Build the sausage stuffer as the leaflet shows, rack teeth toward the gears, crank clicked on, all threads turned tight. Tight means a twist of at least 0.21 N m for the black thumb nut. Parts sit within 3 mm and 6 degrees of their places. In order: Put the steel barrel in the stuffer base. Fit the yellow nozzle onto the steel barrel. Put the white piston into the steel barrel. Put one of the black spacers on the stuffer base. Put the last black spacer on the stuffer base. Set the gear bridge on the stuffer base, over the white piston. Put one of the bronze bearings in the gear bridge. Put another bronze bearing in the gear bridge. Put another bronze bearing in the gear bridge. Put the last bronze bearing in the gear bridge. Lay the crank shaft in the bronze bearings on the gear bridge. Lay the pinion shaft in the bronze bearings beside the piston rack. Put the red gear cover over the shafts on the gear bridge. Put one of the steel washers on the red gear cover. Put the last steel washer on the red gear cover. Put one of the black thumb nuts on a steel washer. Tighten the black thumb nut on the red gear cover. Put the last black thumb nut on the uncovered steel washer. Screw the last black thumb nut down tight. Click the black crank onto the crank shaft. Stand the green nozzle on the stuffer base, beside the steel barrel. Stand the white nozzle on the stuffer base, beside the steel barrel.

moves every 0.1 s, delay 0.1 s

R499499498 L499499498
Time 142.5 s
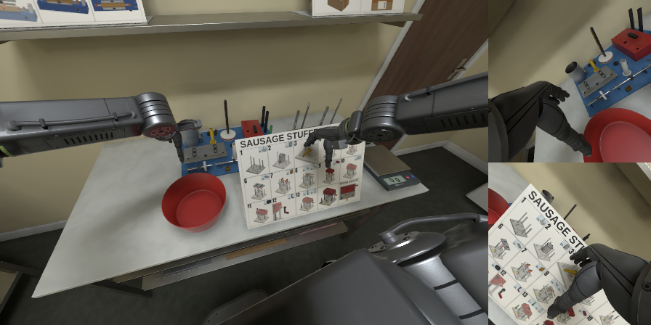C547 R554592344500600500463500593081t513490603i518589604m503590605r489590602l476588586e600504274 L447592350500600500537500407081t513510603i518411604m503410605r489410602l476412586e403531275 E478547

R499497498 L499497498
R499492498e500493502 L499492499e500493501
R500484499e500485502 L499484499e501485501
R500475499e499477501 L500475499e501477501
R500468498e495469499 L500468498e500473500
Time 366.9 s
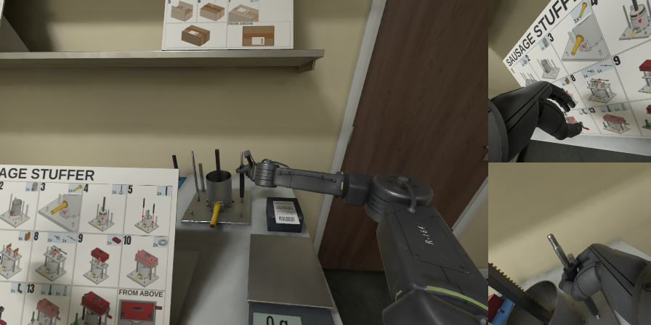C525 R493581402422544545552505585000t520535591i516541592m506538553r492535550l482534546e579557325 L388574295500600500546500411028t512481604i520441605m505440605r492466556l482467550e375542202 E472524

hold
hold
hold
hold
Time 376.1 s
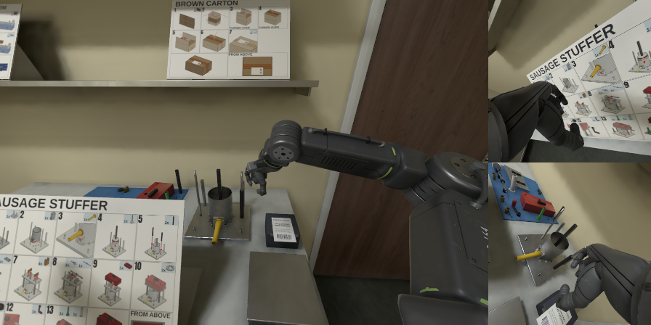C525 R507572358501600500454500589021t514516591i514563591m506537563r492534555l482532550e589543315 L387572296500600500546500411024t513485590i513435591m505463563r492466555l482467550e376543203 E472524

R500472499e499472501 L500472499e500472501
R500471499e499471500 L501471499e500472501
R501472499e499472500 L501472499e500473501
R501472499e499473500 L501472499e500473501
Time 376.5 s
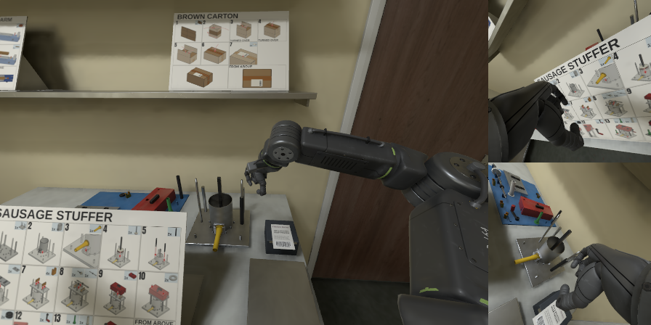C525 R506572358501600501454500589021t514516591i514563591m506537563r492534555l482532550e589543315 L387572296500600500546500411024t513485590i513435591m505463563r492466555l482467550e376543203 E472524

R501473499e499474501 L501473499e500473501
R501473499e499473501 L501473499e500473501
R500473499e499473501 L500473499e500473501
R500473499e499473501 L500473499e500473501
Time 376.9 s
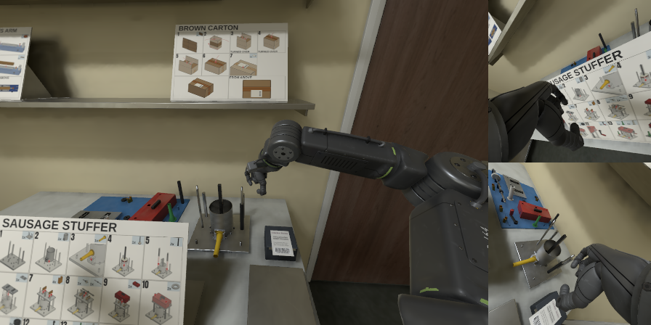C525 R507572358501600500454500589021t514516591i514563591m506537563r492534555l482532550e589543315 L387572296500600500546500411024t513485590i513435591m505463563r492466555l482467550e376543203 E472524

R500473499e499473501 L500473499e500473501
R501472499e499472501 L501471499e500472501
R501472499e500472500 L501472498e500472501
R501472499e499472500 L501472498e500472501
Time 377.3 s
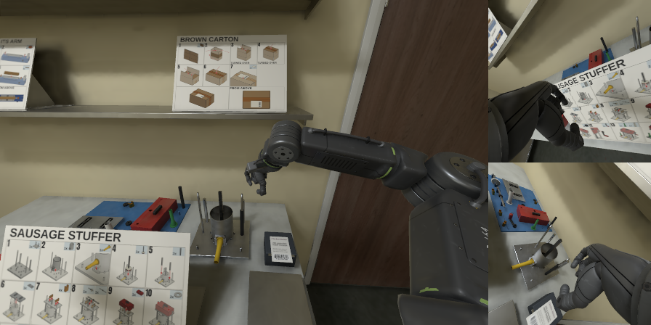C525 R506572358501600500454500589021t514516591i514563591m506537563r492534555l482532550e589543315 L387572296500600500546500411024t513485590i513435591m505463563r492466555l482467550e376543203 E472524

R501473499e499473501 L500473499e500473501
R500472499e499472501 L500472499e500472501
R500471499e499472501 L500471499e500471501
R500471499e499471501 L501471499e500471501
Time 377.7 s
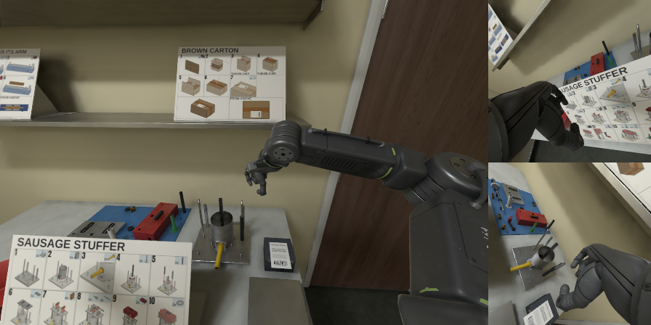C525 R506572358501600501454500589021t514516591i514563591m506537563r492534555l482532550e589543315 L387572296500600500546500411024t513485590i513435591m505463563r492466555l482467550e376543203 E472524

R501471499e499471500 L501471499e500471501
R501471498e499472500 L501471499e500472501
R501472498e499473500 L501472499e500473501
R501473499e499474501 L501473499e500474501
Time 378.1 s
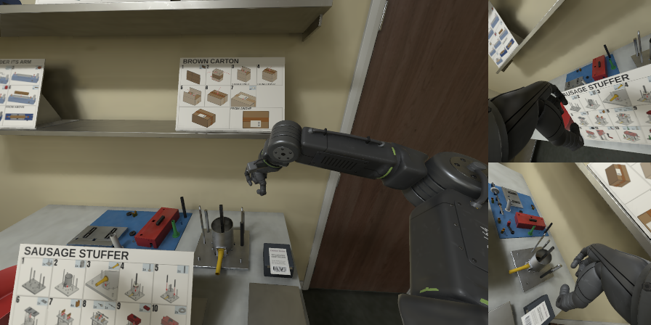C525 R506572358501600500454500589021t514516591i514563591m506537563r492534555l482532550e589543315 L387572296500600501546500411024t513485590i513435591m505463563r492466555l482467550e376543203 E472524

R500473499e499473501 L501473499e500474501
R500474499e499474501 L500474499e500474501
R500474499e499474501 L500474498e500474501
R501474499e499474501 L500474498e500474501
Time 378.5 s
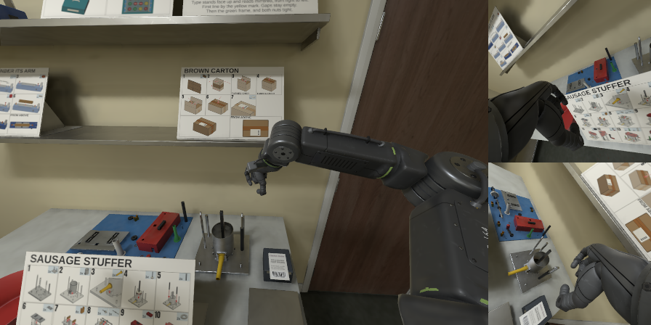C525 R506572358501600500454500589021t514516591i514563591m506537563r492534555l482532550e589543315 L387572296500600500546500411024t513485590i513435591m505463563r492466555l482467550e376543203 E472524

R501473499e500473501 L501473498e500473501
R501473499e500472500 L501474499e500472501
R501476498e500473501 L501476499e500473501
R501480498e500476501 L501480499e500476501
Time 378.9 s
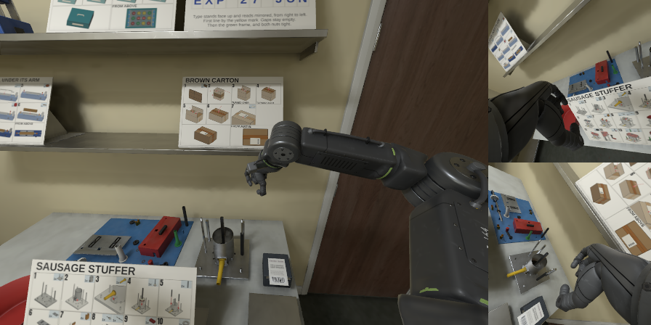C525 R506572358501600501454500589021t514516591i514563591m506537563r492534555l482532550e589543315 L387573296500600500546500411024t513485590i513435591m505463563r492466555l482467550e376543203 E472524

R501485499e500482501 L500485499e500482501
R501490499 L500490499
L500494499
hold
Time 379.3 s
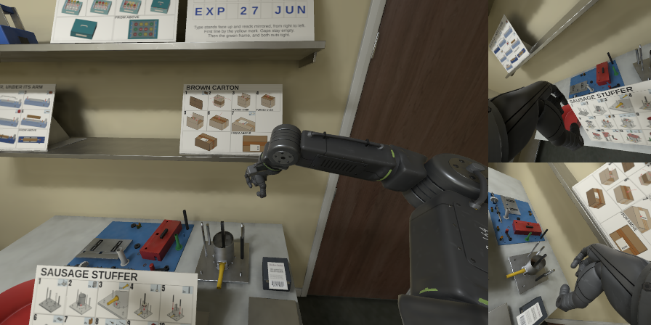C525 R507574358501600501454500589021t514516591i514563591m506537563r492534555l482532550e589542315 L387574296500600501546500411024t513485590i513435591m505463563r492466555l482467550e375543203 E472524

hold
hold
hold
B501503494
B503509481
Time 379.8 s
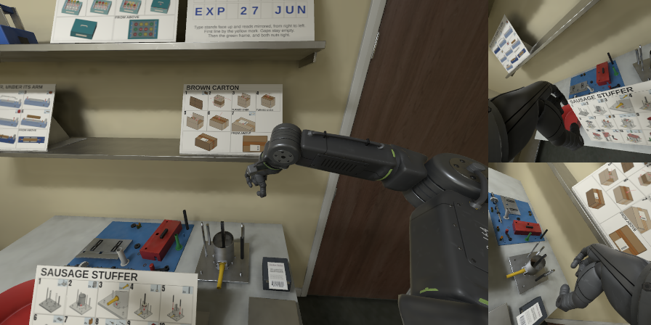C525 R507574358501600501454500589021t514516591i514563591m506537563r492534555l482532550e589542315 L387574296500600500546500411024t513485590i513435591m505463563r492466555l482467550e376542203 E472524

B505516465
B508523450
B510529439
B511532433
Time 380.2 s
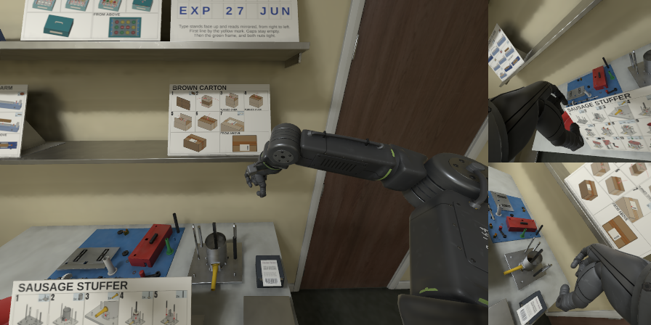C525 R506574358500600500454500589021t514516591i514563591m506537563r492534555l482532550e588542315 L387574296500600500546500411024t513485590i513435591m505463563r492466555l482467550e374542203 E472524

B511532431
B511530434
B510526442
B507521454
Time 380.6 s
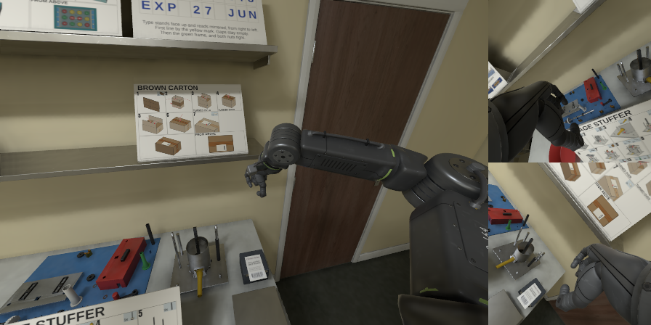C524 R507574358501600501454500589021t514516591i514563591m506537563r492534555l482532550e590542316 L387574296500600501546500411024t513485590i513435591m505463563r492466555l482467550e376542203 E472524

B505514469
B502507485
B500505490
B499510480
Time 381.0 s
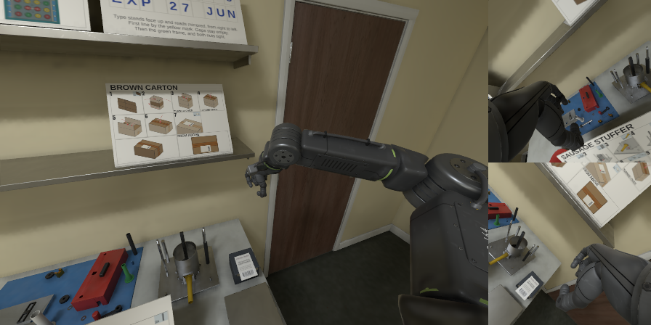C525 R507574358501600501454500589021t514516591i514563591m506537563r492534555l482532550e590542315 L388574296500600500546500411024t513485590i513435591m505463563r492466555l482467550e376542203 E472524

B500518463
B500525448
B500530438
B500533433
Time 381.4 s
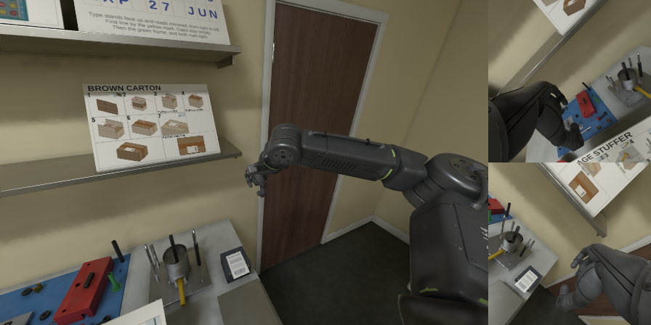C525 R506574358500600500454500589021t514516591i514563591m506537563r492534555l482532550e588542315 L387573296500600500546501411024t513485590i513435591m505463563r492466555l482467550e374542202 E472524

B500533431
B500531434
B500528442
B500522454
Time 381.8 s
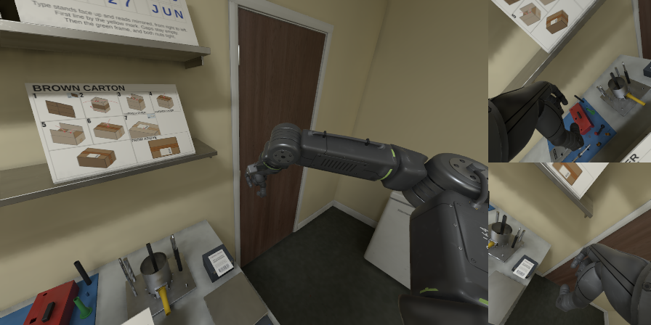C524 R507573358501600501454500589021t514516591i514563591m506537563r492534555l482532550e590542316 L387574296500600501546500411024t513485590i513435591m505463563r492466555l482467550e376542203 E472524

B500515468
B499507484
B498505490
L504498499 B496509481
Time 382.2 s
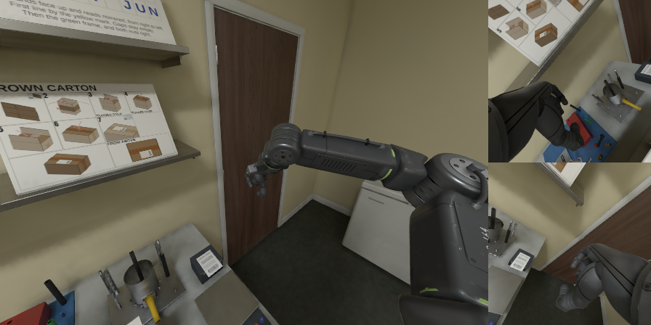C524 R507574358501600501454500589021t514516591i514563591m506537563r492534555l482532550e590542315 L387574296500600500546500411024t513485590i513435591m505463563r492466555l482467550e376542203 E472524

B493516464
B490523449
B488528438
B487531432
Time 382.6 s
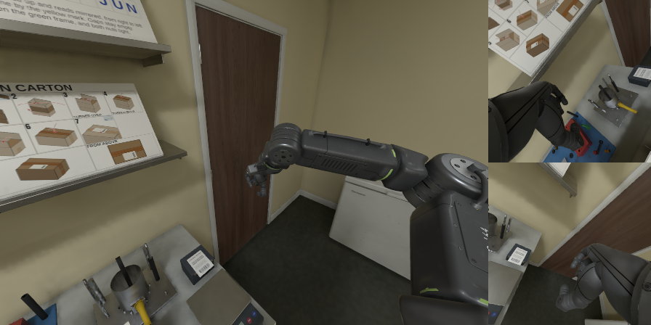C525 R507574357500600500454500589021t514516591i514563591m506537563r492534555l482532550e588542314 L387573295500600500546500411024t513485590i513435591m505463563r492466555l482467550e375542201 E472524

B487531432
B488529436
B490525444
B492519457
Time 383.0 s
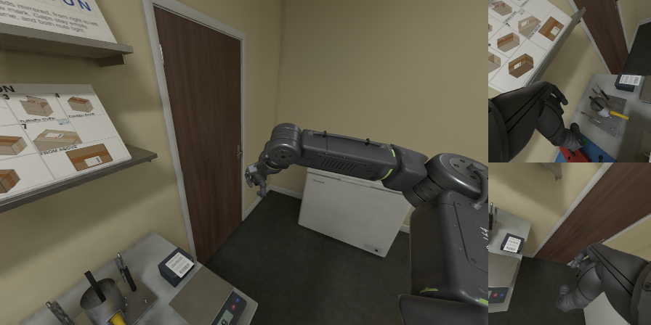C524 R507573358501600501454500589021t514516591i514563591m506537563r492534555l482532550e589542316 L387574296500600501546501411024t513485590i513435591m505463563r492466555l482467550e376542204 E472524

R501500501 B495512472
B497506487
B497505488
B493509477
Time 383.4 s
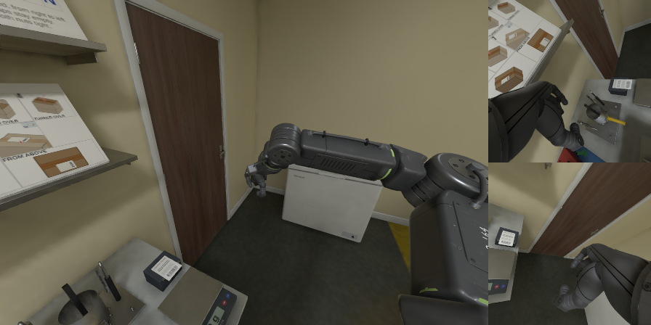C524 R506574358501600501454500589021t514516591i514563591m506537563r492534555l482532550e590542316 L387574296500600500546500411024t513485590i513435591m505463563r492466555l482467550e376542203 E472524

B488516460
B485522446
B483526436
B481528431
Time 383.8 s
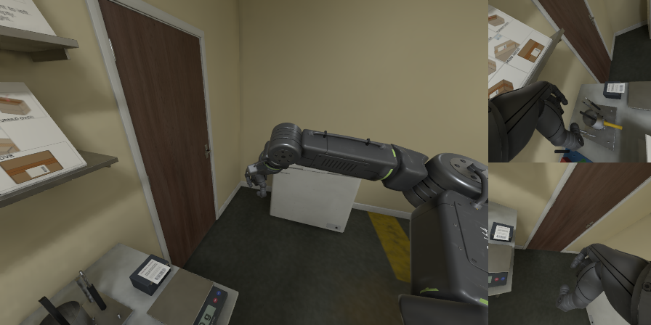C525 R507574357500600500454500589021t514516591i514563591m506537563r492534555l482532550e589542313 L387573295500600500546500411024t513485590i513435591m505463563r492466555l482467550e375542201 E472524

B481528431
B482526435
B484523444
B488518456
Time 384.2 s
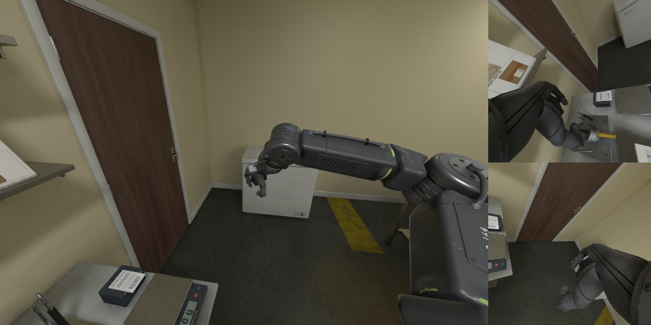C524 R506573358501600501454500589021t514516591i514563591m506537563r492534555l482532550e589542316 L387574296500600501546500411024t513485590i513435591m505463563r492466555l482467550e375542204 E472524

B492511471
hold
hold
hold
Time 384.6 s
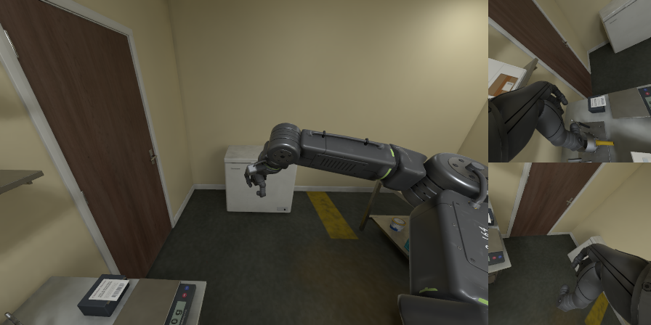C524 R506573358501600501454500589021t514516591i514563591m506537563r492534555l482532550e589542316 L387574296500600501546500411024t513485590i513435591m505463563r492466555l482467550e376542204 E472524

hold
hold
hold
hold
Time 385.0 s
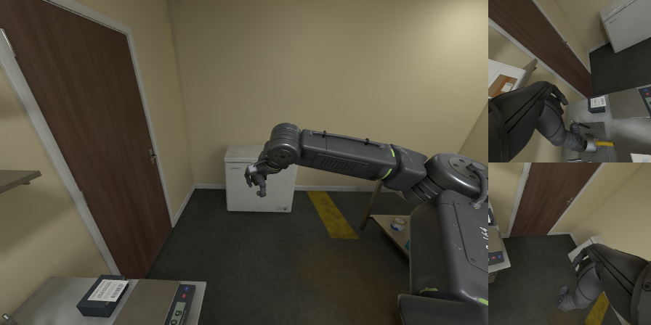C525 R506574358501600500454500589021t514516591i514563591m506537563r492534555l482532550e589542315 L387574296500600500546500411024t513485590i513435591m505463563r492466555l482467550e375542202 E472524

hold
hold
hold
E507501
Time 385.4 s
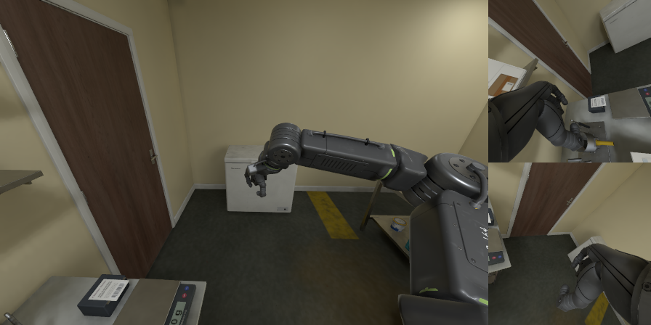C524 R506573358501600501454500589021t514516591i514563591m506537563r492534555l482532550e589542315 L387574296500600501546500411024t513485590i513435591m505463563r492466555l482467550e376542203 E472524

E527506
E558514
E592522
E621529
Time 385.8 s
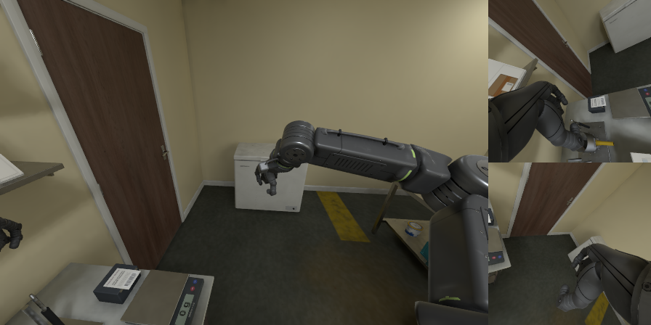C526 R519573356501600500463500593021t514516591i514563591m506537563r492534555l482532550e597542306 L394573306500600500538500407024t513485590i513435591m505463563r492466555l482467550e374542214 E478526

E641533
E649535
E645534
E629530
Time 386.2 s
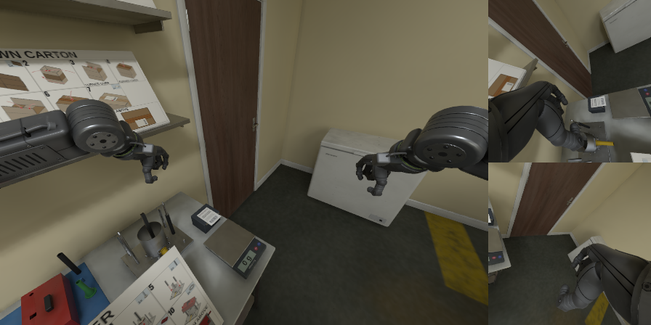C533 R583570327501600500517500598021t514516591i514563591m506537563r492534555l482532550e623539243 L450571350500600500483500401024t513485590i513435591m505463563r492466555l482467550e384539283 E510533

E603524
E568516
hold
hold
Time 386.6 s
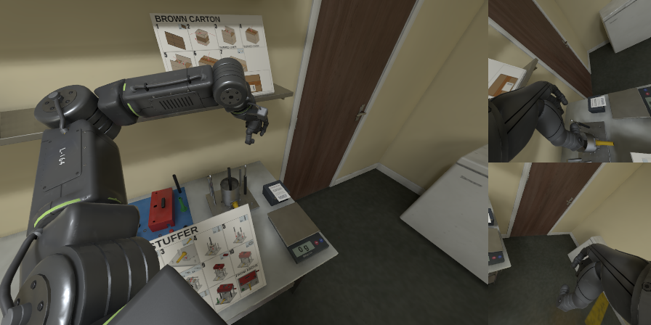C540 R618568277501600500561500579021t514516591i514563591m506537563r492534555l482532550e614537184 L512568359501600500439500421024t513485590i513435591m505463563r492466555l482467550e423537331 E538540

hold
hold
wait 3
L500501500499500499500
L502508503494499497500
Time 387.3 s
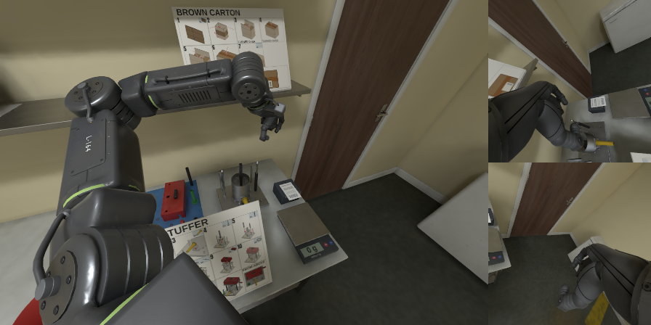C541 R620568271501600500565500576021t514516591i514563591m506537563r492534555l482532550e612536178 L518568358500600500435500424024t513485590i513435591m505463563r492466555l482467550e428537335 E541540

L507522509486496492500
L511538517477492486500
L512555529468485479500
L507571545462476473500
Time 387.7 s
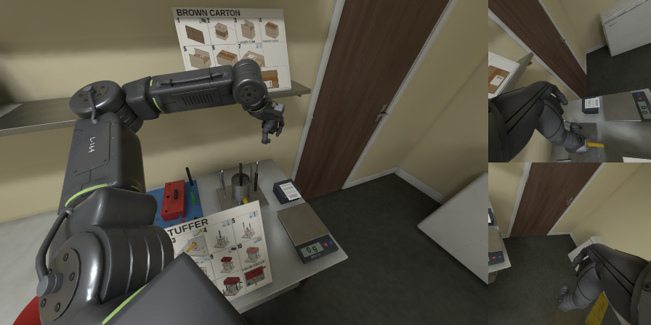C540 R620568271501600500565500576021t514516591i514563591m506537563r492534555l482532550e612537178 L521574360507599488437495422024t513486590i513435591m505463563r492466555l482467550e428539336 E541540

L494585564461464468500e496538504
L471598584465451466500e493539501
L437609600473439467500e489540498
L394615609484430472500e485541492
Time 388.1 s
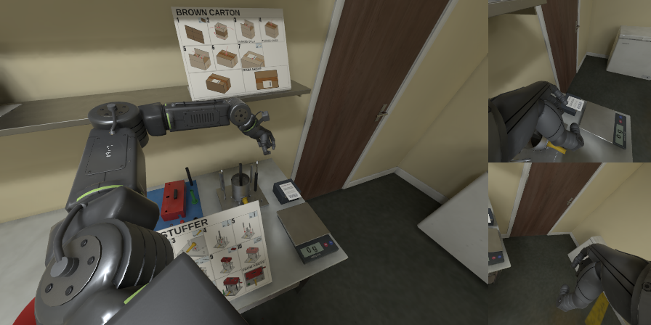C541 R620568271501600500565500576021t514516591i514563591m506537563r492534555l482532550e612536178 L523598377546578457461475412024t513486590i513435591m505463563r492466555l482467550e427551337 E541540

L350611607497425480500e481539488
L314597593509425490500
L295573571518430500500
L296544547523440508500
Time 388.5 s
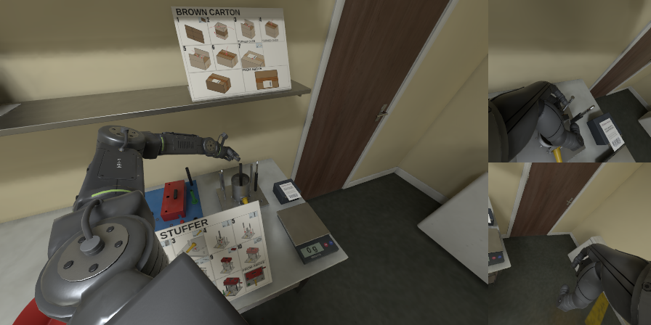C541 R620568271501600500565500576021t514516591i514563591m506537563r492534555l482532550e612536177 L486633412583556501525465409024t513486590i513435591m505463563r492466555l482467550e422563334 E541540

L317519527525451513500
L353501513522463514500
L399493504517475511500
L443493501510486507500
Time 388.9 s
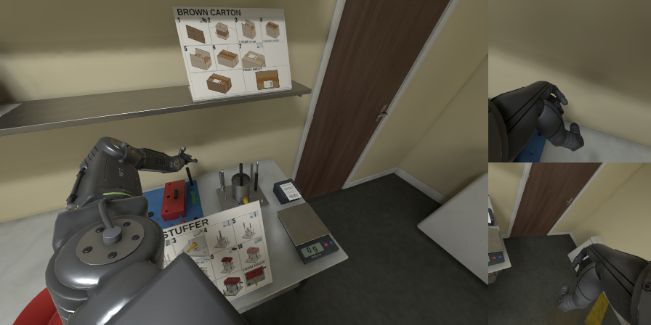C541 R621568271501600500565500576021t514516591i514563591m506537563r492534555l482532550e612537178 L427643427560555558574489433024t513486590i513435591m505463563r492466555l482467550e417569330 E541540

L474495499505493504500
hold
hold
L499499499
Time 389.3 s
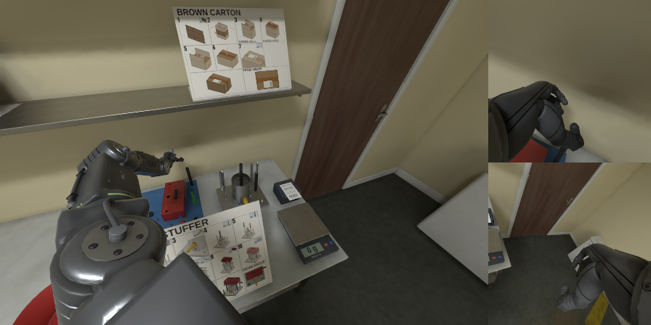C541 R621568271501600500565500576021t514516591i514563591m506537563r492534555l482532550e612536178 L412642427550553569581499442024t513486590i513435591m505463563r492466555l482467550e416570329 E541540

hold
R500501498 L499500499
R500506498e500506501 L500505499e500508499
R500514498e500514501 L500513499e499516499
